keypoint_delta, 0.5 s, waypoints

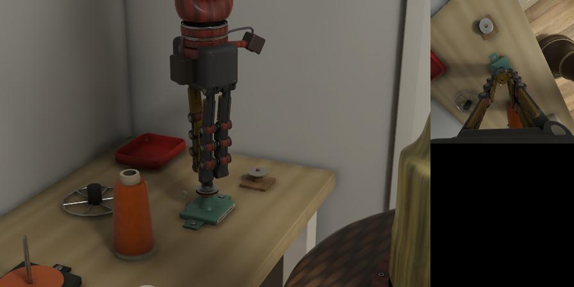R -19 415 948, -1 100 0, 56 0 -83, 23. Base. Camera 496, -1 38 93, 100 1 0

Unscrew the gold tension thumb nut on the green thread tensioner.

R499500499472499459530499546
